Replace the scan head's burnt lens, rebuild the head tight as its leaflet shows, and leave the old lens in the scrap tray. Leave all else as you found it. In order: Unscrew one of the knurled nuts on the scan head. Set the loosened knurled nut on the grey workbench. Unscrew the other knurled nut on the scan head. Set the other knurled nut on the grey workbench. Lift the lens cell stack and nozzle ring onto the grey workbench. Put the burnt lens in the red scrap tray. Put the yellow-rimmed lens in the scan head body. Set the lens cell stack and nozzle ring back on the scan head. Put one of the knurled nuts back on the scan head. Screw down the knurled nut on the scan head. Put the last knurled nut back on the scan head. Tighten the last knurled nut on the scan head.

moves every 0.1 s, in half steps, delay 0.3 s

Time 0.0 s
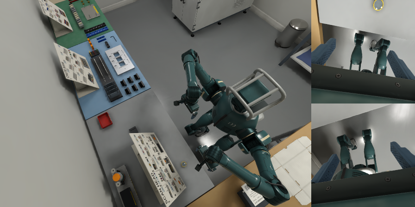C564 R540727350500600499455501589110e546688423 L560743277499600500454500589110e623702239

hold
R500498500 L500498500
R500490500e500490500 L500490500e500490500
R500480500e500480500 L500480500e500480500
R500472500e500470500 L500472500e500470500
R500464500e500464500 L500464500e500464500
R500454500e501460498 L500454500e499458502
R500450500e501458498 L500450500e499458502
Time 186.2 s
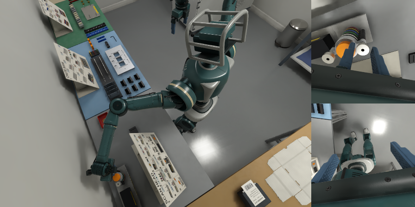C564 R530666464500600500566501575110e600627487 L427747263500600500495500600034e446678334

L499500497500568500500
L498500499500610500500
L498500499500620500500e501494498
L498500499500620500494
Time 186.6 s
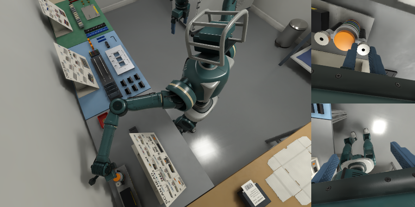C564 R530666464500600500566501575110e600627487 L427747263500600500457500590024e446679334

L499500502500620500500
L499500502502618501500
L499500502502618501500
L499500504500618500500
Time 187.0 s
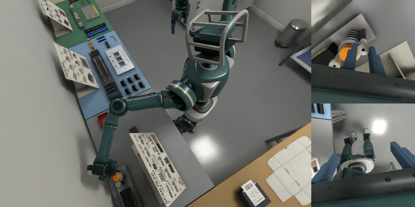C564 R530666464500600500566501575110e600627487 L427747262500600499544500590024e446678334

L499500504500620500500
L500500504502620501500e501496498
L500500504503620499500
L500500504501618498500
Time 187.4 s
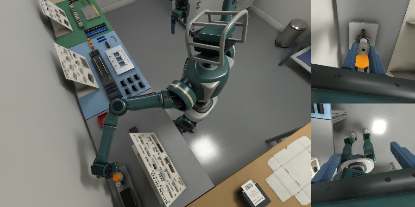C564 R530666464500600500566501575110e600627487 L427747262500600499597500523024e446675333

L502500505502620501500
L503500503502618501500
L503500503501618498500
L501500503501620498500
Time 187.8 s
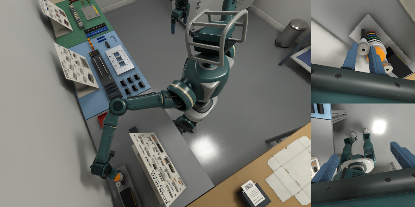C564 R530666464500600500566501575110e600627487 L427747262500600499578500438024e447674333

L502500501503618499500
L502500501502618501500
L502500501502620501500
L502500501500620500500
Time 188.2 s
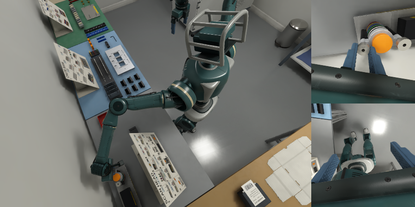C564 R530666464500600500566501575110e600627487 L427747262500600500500500400024e448670331

L502500501500618500500
L502500501502618501500
L500500500502610501500
L500500500500570500500
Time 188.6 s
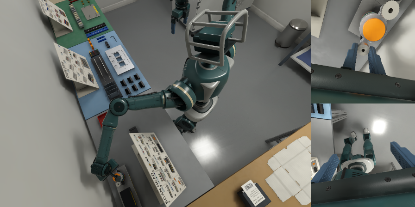C564 R530666464500600500566501575110e600627487 L427747262500600499422500438024e449666329

hold
L500500500500504500500
hold
hold
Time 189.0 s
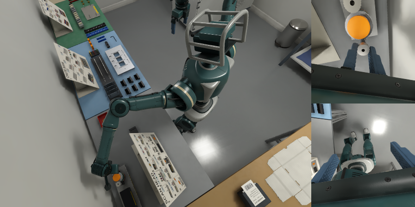C564 R530666464499600500566501575110e600627487 L427747262500600500400500497024e451662327

L500500500500450500510
L500500500500400500500
L500500500501382498500
L500500500501382498500
L500500500498380499500
